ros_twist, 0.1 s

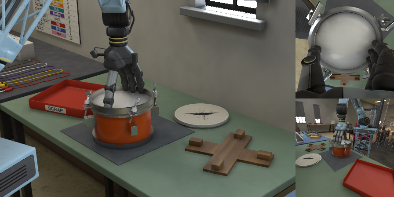R 697 -1 952, 0 0 -100, 100 10 0, 150, tips 0 -87 178, 30 88 177, 0 86 179, -30 88 177. Camera -557 -877 1555, 79 49 -37, 52 -86 -3

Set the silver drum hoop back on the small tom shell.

twist: {linear: {x: 0.004, y: 0.002, z: 0.024}, angular: {x: 0.00, y: 0.00, z: 0.00}}
gripper: {position: 0.151}
thumb: {thumb_x: 0.000, thumb_y: 0.135, thumb_z: 0.059}
index: {index_x: 0.000, index_y: -0.124, index_z: 0.046}
middle: {middle_x: 0.000, middle_y: 0.014, middle_z: -0.015}
ring: {ring_x: 0.000, ring_y: -0.124, ring_z: 0.046}
